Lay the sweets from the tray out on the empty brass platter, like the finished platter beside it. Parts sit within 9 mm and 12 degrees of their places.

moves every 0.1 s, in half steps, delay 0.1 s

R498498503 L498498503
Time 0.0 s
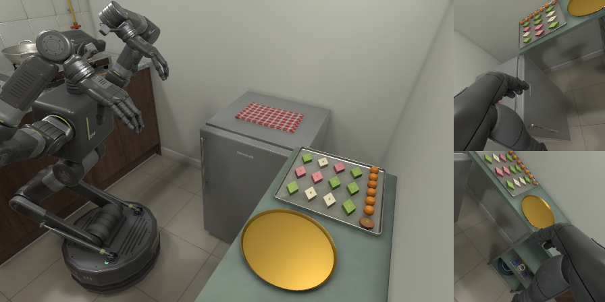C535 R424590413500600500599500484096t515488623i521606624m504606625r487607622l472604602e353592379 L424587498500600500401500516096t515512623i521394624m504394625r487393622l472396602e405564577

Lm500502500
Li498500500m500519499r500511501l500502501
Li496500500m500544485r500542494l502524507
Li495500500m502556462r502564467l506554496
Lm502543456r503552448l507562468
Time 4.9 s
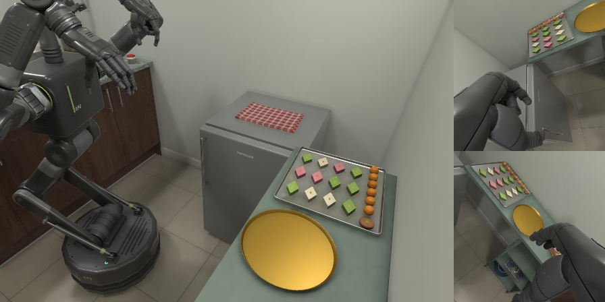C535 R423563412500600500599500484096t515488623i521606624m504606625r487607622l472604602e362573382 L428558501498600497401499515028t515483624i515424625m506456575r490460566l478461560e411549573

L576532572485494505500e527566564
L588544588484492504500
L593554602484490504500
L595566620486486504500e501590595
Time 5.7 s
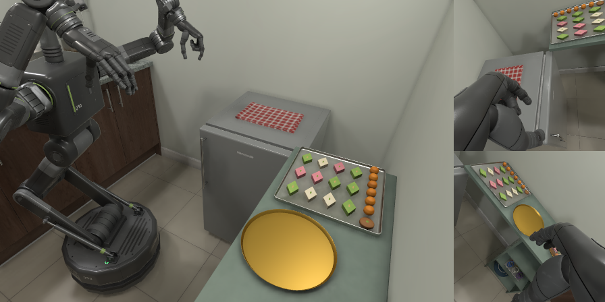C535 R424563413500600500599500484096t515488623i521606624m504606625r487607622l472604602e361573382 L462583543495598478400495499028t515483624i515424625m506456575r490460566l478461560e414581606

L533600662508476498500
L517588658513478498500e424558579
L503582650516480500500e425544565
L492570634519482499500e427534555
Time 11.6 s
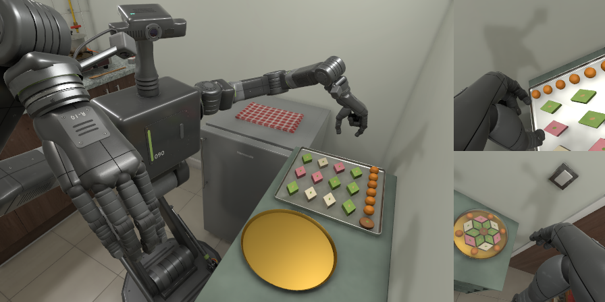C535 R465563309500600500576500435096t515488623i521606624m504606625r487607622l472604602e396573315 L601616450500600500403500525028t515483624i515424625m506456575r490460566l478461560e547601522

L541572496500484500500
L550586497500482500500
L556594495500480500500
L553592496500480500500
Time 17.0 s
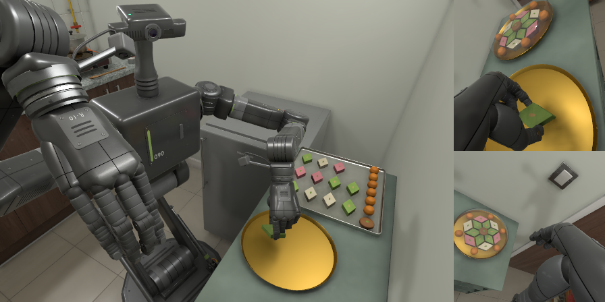C535 R465563309500600500576500435096t515488623i521606624m504606625r487607622l472604602e396573315 L530649374500600500497500600019t516477624i515429625m506455567r490458559l479460554e557620470

L501500503t499495499
L505518503500506500500
L508536502500510500500
L507540504500508500500
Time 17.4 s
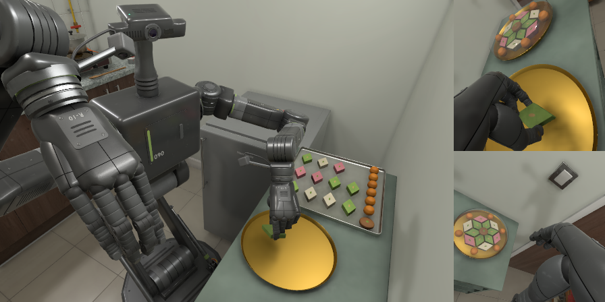C535 R465563309500600500576500435096t515488623i521606624m504606625r487607622l472604602e396573315 L531650374500600500499500600019t516477624i515429625m506455567r490458559l479460554e557621470

L502528504t500496499i501504499
L501516503t500499500i500501500
Lt500501500i500499500
L499500502t500501500i500499500
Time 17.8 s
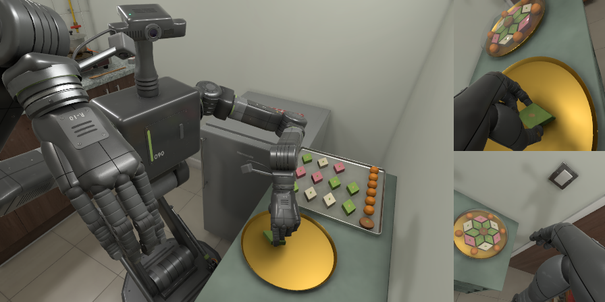C535 R465563309500600500576500435096t515488623i521606624m504606625r487607622l472604602e396573315 L532657374500600500502500600020t515477624i515429625m506455567r490458559l479460554e556624472

Lt500502500i500498500
Lt500503500i500497500
Lt500503500i500497500
Lt500503500m500501503r500500502l500500502
L498498503m500501505r500500503
L498496503i500499500m500500505r499499504
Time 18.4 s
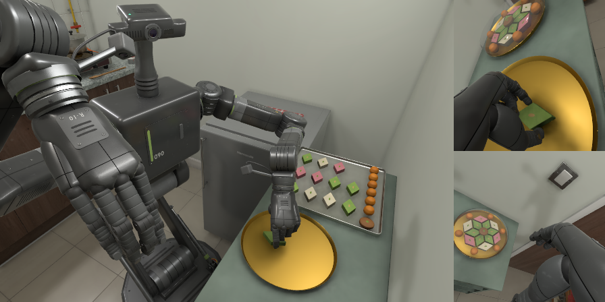C535 R465563309500600500576500435096t515488623i521606624m504606625r487607622l472604602e396573315 L532657374500600500502500600026t515481624i515425625m506456567r490458559l479460554e556624472

L500482504t500501500m500500504r500500502l500500502
L501464503m500500503r500500502
L504452509500494500500l500500502
L507452520500488500500r500500502
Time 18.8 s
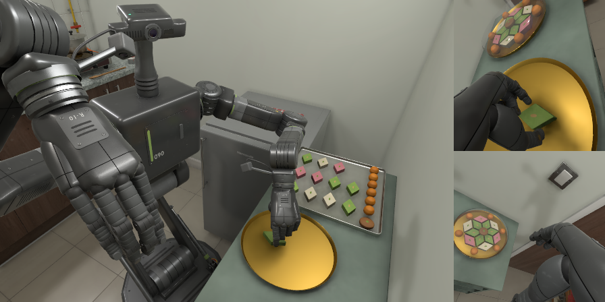C535 R465563309500600500576500435096t515488623i521606624m504606625r487607622l472604602e396573315 L532654374500600500502500600027t515482624i515424625m506456573r490458563l478460557e557623471

L517464542500480500500r500501501l500500502
L525482561500474500500r500501501
L533492579500472500500r500501501e501484582
L538498589500472500500l501501501
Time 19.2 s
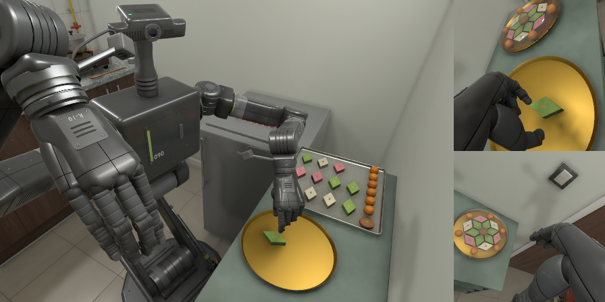C535 R465563309500600500576500435096t515488623i521606624m504606625r487607622l472604602e396573315 L535647381500600500489500599027t515482624i515424625m506456574r490459564l478460559e558619478

L543498594500470500500r500501501
L542500596500470500500
L541498593500472500500
L541498593500472500500
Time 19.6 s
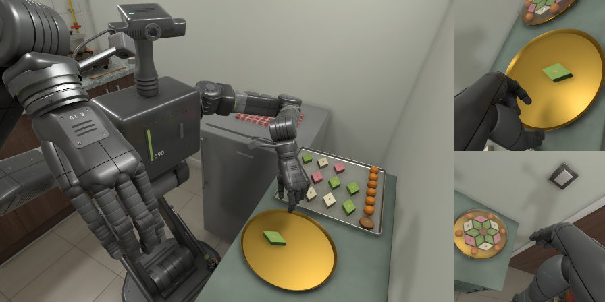C535 R465563309500600500576500435096t515488623i521606624m504606625r487607622l472604602e396573315 L543647400500600499469501595027t515482624i515424625m506456574r490460566l479461560e556616498

L540498595502470501500
L537498591502472501500
L534498577500476500500
L528498560500480500500
